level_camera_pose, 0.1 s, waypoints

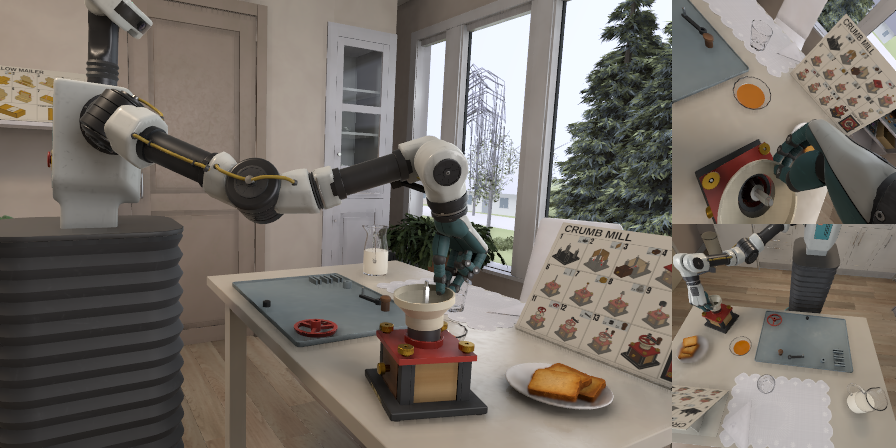R 197 209 809, -19 97 -12, 73 22 65, 0, tips 15 39 124, 23 53 125, 6 52 125, -10 43 56, -22 41 51. Base. Camera 1143, 0 12 99, 100 -3 0
R549552452481597488573522565000t500500500i500500500m500500500r500500500l500500500 B500500500

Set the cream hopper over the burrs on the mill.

R549553452481597487573523564000t500514495i498494497m500495497r500499500l501500500 B500501500
